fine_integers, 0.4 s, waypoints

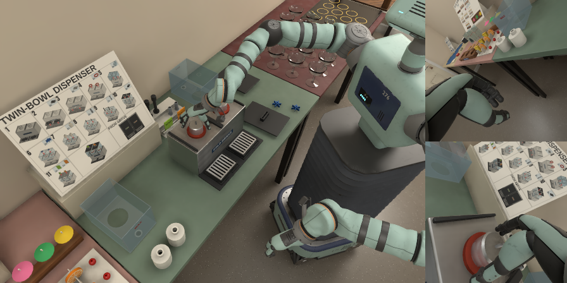R 670 -160 980, -1 -2 -100, 92 -39 0, 81, tips 13 -9 104, 18 87 105, 4 88 105. L 542 320 923, 0 0 -100, -100 -9 0, 15, tips 13 -25 105, 18 -53 105, 4 -53 105. Base. Camera 806 558 1807, -17 -60 -78, -97 26 1
67036,-16021,97960,26059,17287,-270,8060,1323,-901,10358,1827,8679,10506,445,8786,10522,54155,32000,92312,-23148,21185,47,1547,1254,-2522,10484,1798,-5311,10531,400,-5348,10505,0,0,0

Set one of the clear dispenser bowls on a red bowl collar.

66932,-16407,98360,25931,17530,-337,7126,1312,148,10420,1809,8110,10543,361,8185,10527,54153,31903,92343,-23137,21168,-62,1507,1256,-2526,10487,1798,-5280,10534,403,-5305,10502,-1,-25,4
